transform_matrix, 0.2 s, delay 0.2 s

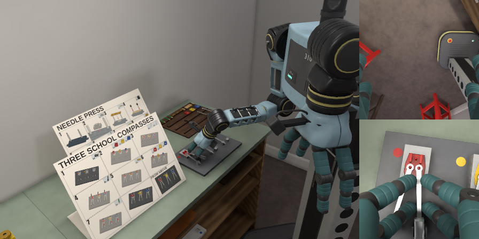R 421 -214 44, 37 -34 -87, -67 -74 0, 3, tips 19 -10 131, 19 9 130, -19 11 131, -19 -11 131. L 352 448 468, 0 0 -100, 0 -100 0, 112, tips 19 66 131, 19 -66 131, -19 -66 131, -19 66 131. Base. Camera 622 794 814, -12 -85 -51, -98 17 -5
right matrix: 0.641 -0.674 0.367 0.421 -0.585 -0.738 -0.335 -0.214 0.497 0.000 -0.868 0.044; gripper: 0.003; thumb: 0.019 -0.010 0.131; index: 0.019 0.009 0.130; middle: -0.019 0.011 0.131; ring: -0.019 -0.011 0.131
left matrix: 1.000 -0.001 -0.002 0.352 -0.001 -1.000 -0.002 0.448 -0.002 0.002 -1.000 0.468; gripper: 0.112; thumb: 0.019 0.066 0.131; index: 0.019 -0.066 0.131; middle: -0.019 -0.066 0.131; ring: -0.019 0.066 0.131
base: 0.000 0.000 0.000

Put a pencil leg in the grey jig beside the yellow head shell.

right matrix: 0.641 -0.674 0.367 0.421 -0.585 -0.738 -0.335 -0.214 0.497 0.000 -0.868 0.048; gripper: 0.011; thumb: 0.019 -0.014 0.131; index: 0.019 0.014 0.131; middle: -0.019 0.013 0.131; ring: -0.019 -0.013 0.131
left matrix: 1.000 0.000 -0.001 0.352 0.000 -1.000 -0.002 0.449 -0.001 0.002 -1.000 0.468
